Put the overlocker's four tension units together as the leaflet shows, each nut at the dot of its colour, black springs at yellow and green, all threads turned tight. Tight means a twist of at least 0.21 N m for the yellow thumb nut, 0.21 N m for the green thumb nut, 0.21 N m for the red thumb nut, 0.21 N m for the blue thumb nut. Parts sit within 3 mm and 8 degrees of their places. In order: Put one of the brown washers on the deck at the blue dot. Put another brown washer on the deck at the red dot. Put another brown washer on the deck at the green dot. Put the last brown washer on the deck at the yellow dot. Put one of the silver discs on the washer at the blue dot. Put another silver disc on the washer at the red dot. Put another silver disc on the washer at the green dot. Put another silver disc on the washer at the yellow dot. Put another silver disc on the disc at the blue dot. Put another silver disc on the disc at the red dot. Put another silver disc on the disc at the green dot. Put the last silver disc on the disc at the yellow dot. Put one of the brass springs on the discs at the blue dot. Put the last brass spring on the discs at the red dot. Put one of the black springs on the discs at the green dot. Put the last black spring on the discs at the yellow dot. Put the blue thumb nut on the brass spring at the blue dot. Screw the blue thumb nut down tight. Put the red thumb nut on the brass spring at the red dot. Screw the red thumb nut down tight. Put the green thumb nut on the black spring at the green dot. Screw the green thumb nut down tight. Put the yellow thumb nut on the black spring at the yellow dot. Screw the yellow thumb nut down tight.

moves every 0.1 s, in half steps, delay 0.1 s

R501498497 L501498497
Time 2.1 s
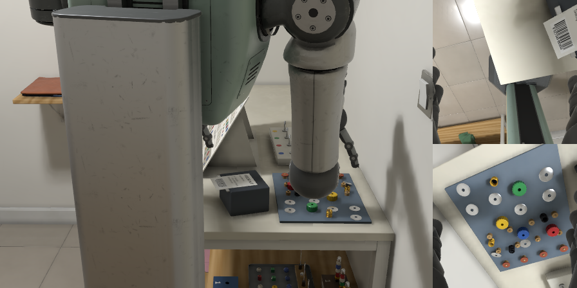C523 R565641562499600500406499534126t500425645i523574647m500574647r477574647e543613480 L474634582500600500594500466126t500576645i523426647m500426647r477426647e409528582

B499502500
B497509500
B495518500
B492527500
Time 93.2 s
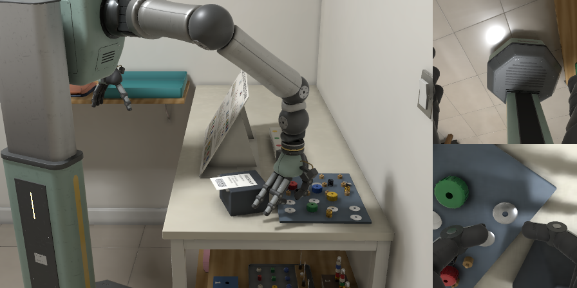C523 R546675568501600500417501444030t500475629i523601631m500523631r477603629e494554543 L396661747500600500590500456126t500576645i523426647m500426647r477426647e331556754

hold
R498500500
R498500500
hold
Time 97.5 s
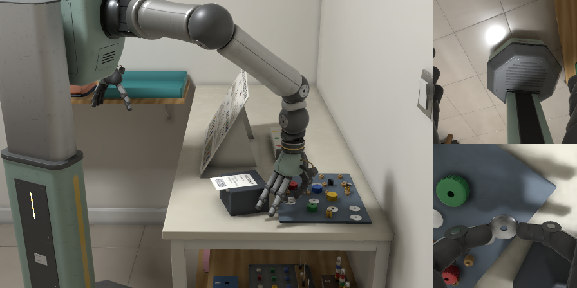C523 R546674568501600500417501444021t500479629i523587642m500518630r477590639e493553543 L396661747500600500590500456126t500576645i523426647m500426647r477426647e331556754

R496474498
R496452498
R498432502
R505424524500506500500e490480496
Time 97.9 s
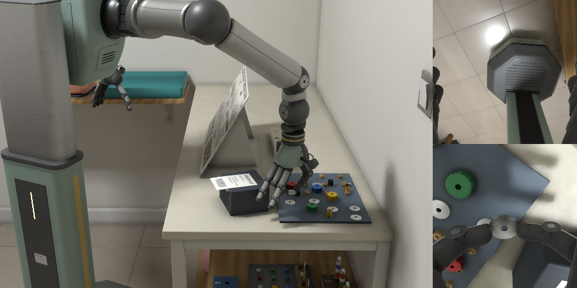C523 R546667568501600500417501444021t500479629i523586642m500518630r477590639e491550542 L396661747500600500590500456126t500576645i523426647m500426647r477426647e331556754

R512426550500512500500e506490506
R521448577500516500500e531506519
R528476595500520500500
R530492603500522500500
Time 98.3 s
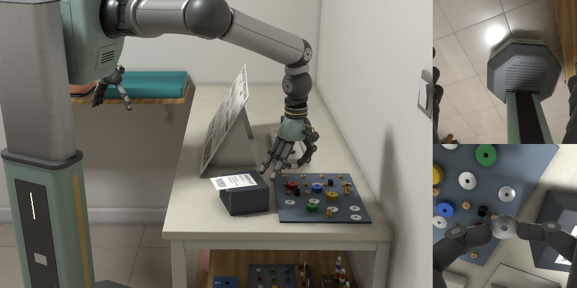C523 R550654581501600500412501452021t500479629i523586642m500518630r477590639e492548543 L396661747500600500590500456126t500576645i523426647m500426647r477426647e331556754

R530496601500524500500
R526496599500526500500
R522496601500528500500
R516496601502528500500
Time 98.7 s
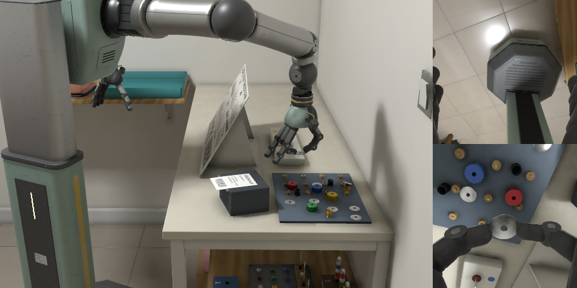C523 R557653603501600500405501469021t500479629i523586642m500518630r477590639e506551554 L396661747500600500590501456126t500576645i523426647m500426647r477426647e331556754

R510498604502526500500
R504498606500526500500
R500496606500524500500
R496496604500520500500
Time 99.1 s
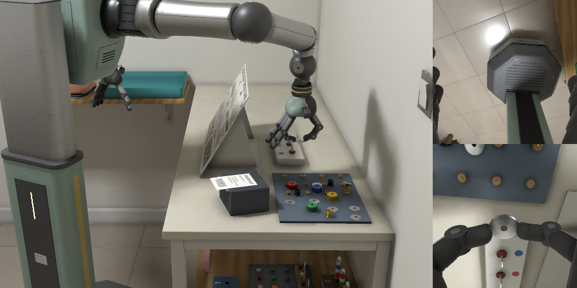C523 R559653626500600500401500489021t500479629i523586642m500518630r477590639e518555568 L396661747500600500590501456126t500576645i523426647m500426647r477426647e331556754

R494498606500518500500
R494504604500512498500
R494512600502506498500
R495530572
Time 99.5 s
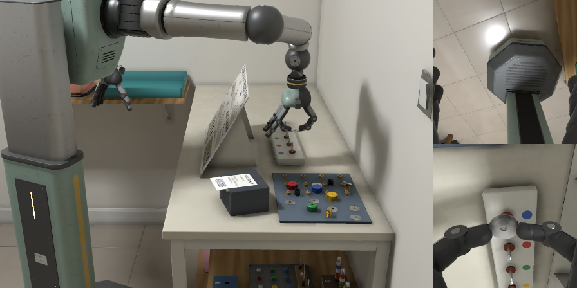C523 R558654649501600500400501500021t500479629i523586642m500518630r477590639e526559584 L396661747500600500590500456126t500576645i523426647m500426647r477426647e331556754

R496546540500502500500
R497544514
R498530502
R498512498
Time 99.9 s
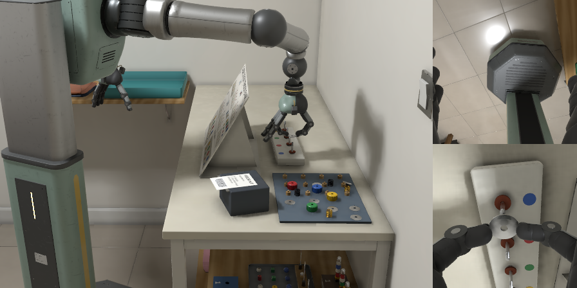C523 R558663657501600500400501502021t500479629i523586642m500518630r477590639e529563594 L396661747500600500590500456126t500576645i523426647m500426647r477426647e331556754

hold
hold
hold
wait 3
R496496498
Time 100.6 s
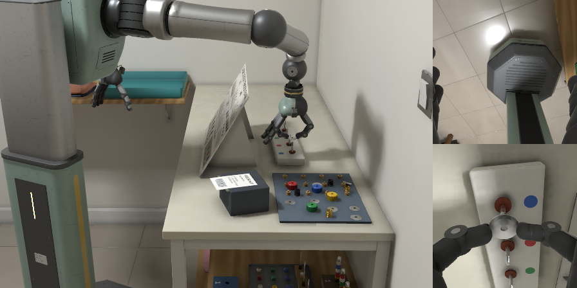C523 R558664657501600500400501501021t500479629i523586642m500518630r477590639e529564595 L396661747500600500590500456126t500576645i523426647m500426647r477426647e331556754

hold
R498496500
hold
hold
R500502498
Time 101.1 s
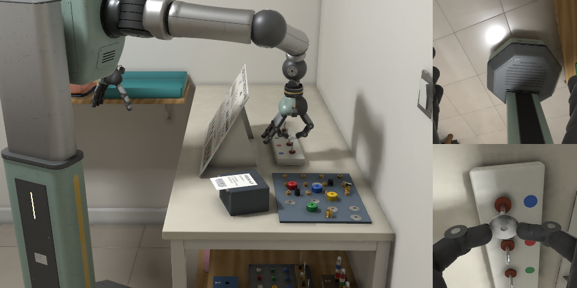C523 R558664657501600500400501501021t500479629i523586642m500518630r477590639e529563595 L396661747500600500590500456126t500576645i523426647m500426647r477426647e331556754

R502508496
R500508496
R498504498
R498502498
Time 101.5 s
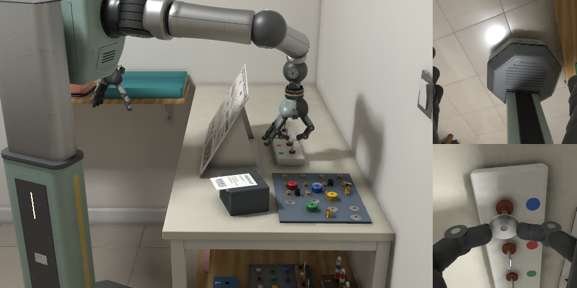C523 R559665657501600500400501501021t500479629i523586642m500518630r477590639e529564595 L396661747500600500590500456126t500576645i523426647m500426647r477426647e331556754

R498502498
R498502498
R498504500
R496504500
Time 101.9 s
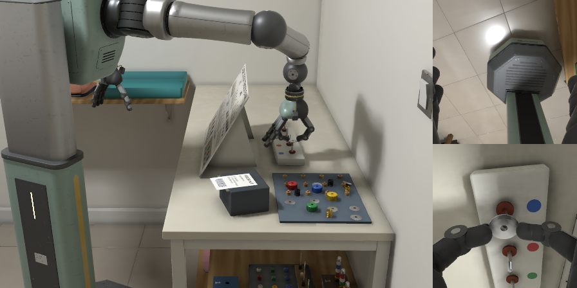C523 R559666657501600500400501501021t500479629i523586642m500518630r477590639e529564595 L396661747500600500590500456126t500576645i523426647m500426647r477426647e331556754

R496504498
hold
hold
hold
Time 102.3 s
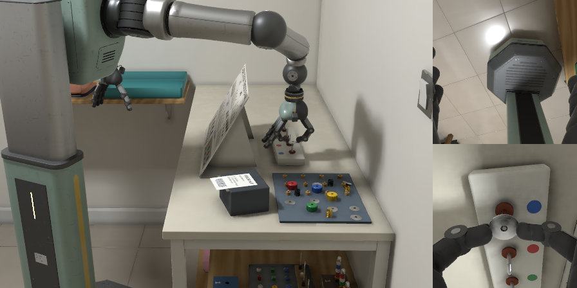C523 R558667657501600500400501501021t500479629i523586642m500518630r477590639e529564595 L396661747500600500590500456126t500576645i523426647m500426647r477426647e331556754

hold
R498508498t500503499m500495498
R498518498
R498524498
R498522500
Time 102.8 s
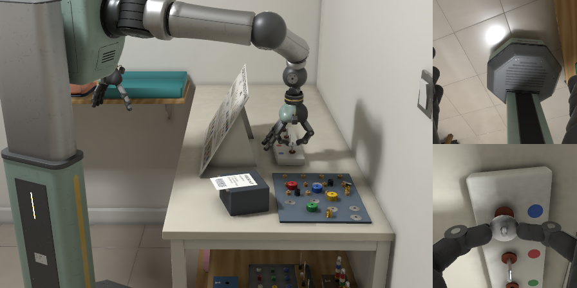C523 R558670657501600500400501501021t500479629i523586642m500518630r477590639e529565596 L396661747500600500590500456126t500576645i523426647m500426647r477426647e331556754

R498516500
R498510500i500504498m500496498
Rt500501500i500501499m500499500
Rt500499500i500499500m500501500
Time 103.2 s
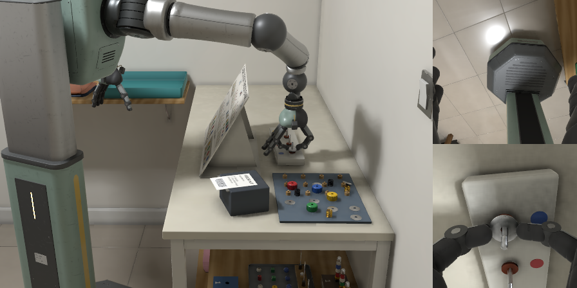C523 R558674657501600500400501501021t500479629i523588641m500518630r477590639e530566597 L396661747500600500590500456126t500576645i523426647m500426647r477426647e331556754

hold
Rt500498500i500500501m500502500
Rt500496500i500507496m500504500r500505496
Ri500512492m500504500r500506496
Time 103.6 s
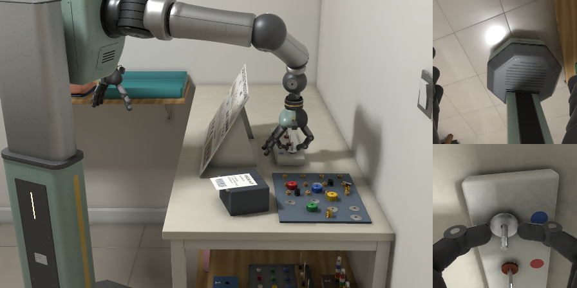C523 R559674657501600500400501501024t500478629i523587641m500519630r477590639e530566597 L396661747500600500590500456126t500576645i523426647m500426647r477426647e331556754

Ri500511492r500505497
Rr500509493
Ri500505496r500508493
hold
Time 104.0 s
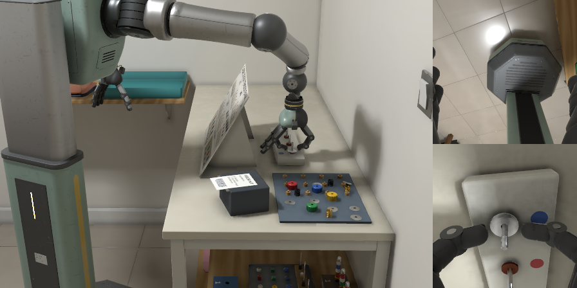C523 R559674657501600500400501501030t500475629i523597634m500523630r477597634e530566597 L396661747500600500590500456126t500576645i523426647m500426647r477426647e331556754

Ri500504496m500501500
Ri500503497r500504496
Ri500503497
Ri500503498
hold
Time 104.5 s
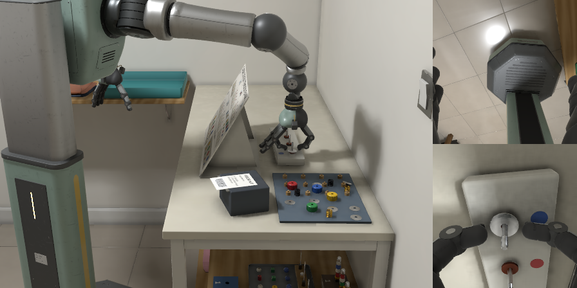C523 R559674657501600500400501501031t500475629i523599632m500524630r477599632e530566597 L396661747500600500590500456126t500576645i523426647m500426647r477426647e331556754

R498488498i500503497
R498474498
R500452490500498500500
R503440476500496500500
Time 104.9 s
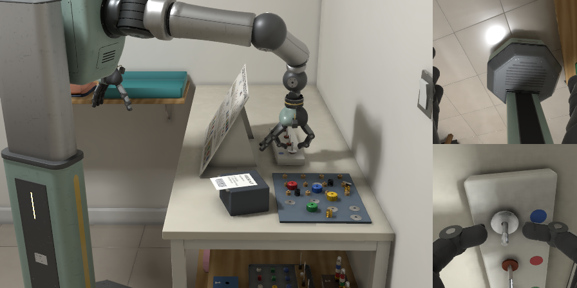C523 R559672657501600500400501501031t500475629i523602630m500524630r477599632e530566596 L396661747500600500590500456126t500576645i523426647m500426647r477426647e331556754

R514452441500494500500
R522476413500490500500
R528494397500486500500
R530502395500484500500
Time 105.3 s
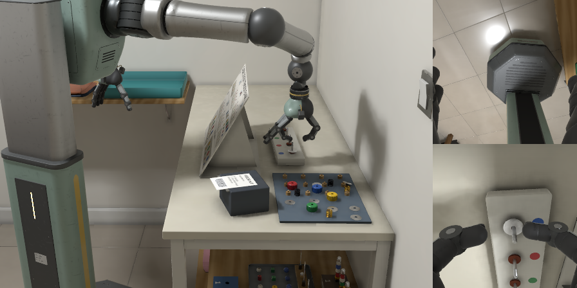C523 R562663645501600500400501496031t500475629i523602629m500524630r477599632e527561586 L396661747500600500590500456126t500576645i523426647m500426647r477426647e331556754

R528504397500484500500e478490453
R528504399500482500500e480494459
R528504399500482500500e483494465
R530504395500480500500
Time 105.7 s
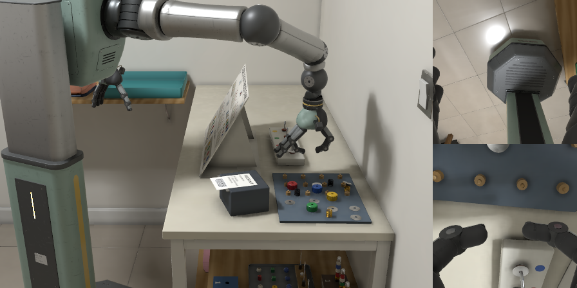C523 R568664625500600500401500486031t500475629i523602629m500524630r477599632e522558575 L396661747500600500590501456126t500576645i523426647m500426647r477426647e331556754

R530506393500480498500
R528506395500480498500
R528504397500480500500
R530504395500482500500
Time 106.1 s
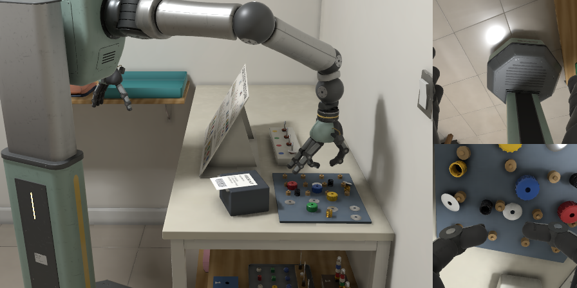C523 R576665600501600500405501469031t500475629i523602629m500524630r477599632e518555569 L396661747500600500590500456126t500576645i523426647m500426647r477426647e331556754

R528504399500484498500
R528506395500484498500
R528506395500484498500
R528510401500488500500
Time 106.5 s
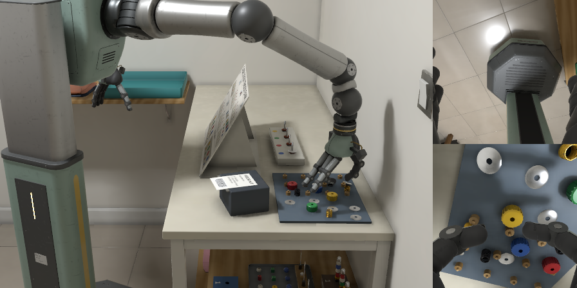C523 R582667577500600501410501457031t500475629i523603629m500524630r477599632e518554568 L396661747500600500590500456126t500576645i523426647m500426647r477426647e331556754

R524518415498492500500
R517526433498494498500
R508526464
R500522488
